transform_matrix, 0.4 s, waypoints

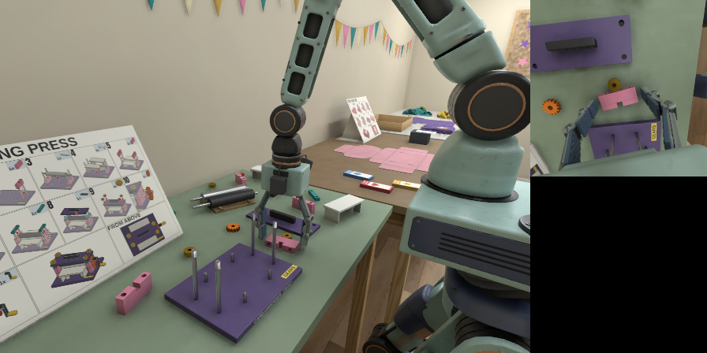R 365 75 828, 0 0 -100, -99 -16 0, 94. Base. Camera 43 638 1203, 53 -79 -33, -83 -56 3
matrix: 0.157 -0.988 -0.002 0.365 -0.988 -0.157 0.000 0.075 0.000 0.002 -1.000 0.828; gripper: 0.094
base: 0.000 0.000 0.000

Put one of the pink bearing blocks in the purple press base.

matrix: 0.157 -0.988 -0.002 0.365 -0.988 -0.157 0.000 0.075 0.000 0.002 -1.000 0.822; gripper: 0.041
